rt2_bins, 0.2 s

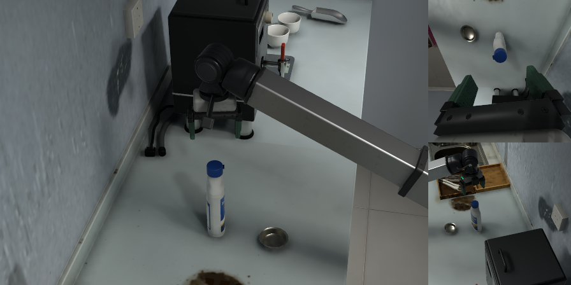R 166 1136 324, 0 1 -100, -24 97 1, 94. Camera -1130 835 1330, 77 18 -62, 21 -98 -2

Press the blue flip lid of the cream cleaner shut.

1 128 128 128 128 128 128 0
